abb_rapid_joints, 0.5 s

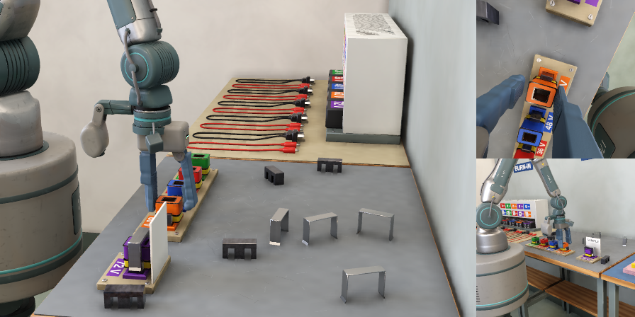R joints 45 22 135 0 22 -112, 300 -266 50, 1 -1 -100, -92 39 -1, 53. Torso joints 163. Camera 152 -1392 481, 25 92 -29, 97 -26 0
MoveAbsJ [44.5,22.5,134.5,-0.1,22.3,-111.5], vmax, fine, tool0;
g_MoveTo 53.2;
Set_torso [162.7];

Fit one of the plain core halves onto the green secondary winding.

MoveAbsJ [46.0,19.4,127.5,0.0,32.5,-114.5], vmax, fine, tool0;
g_MoveTo 68.2;
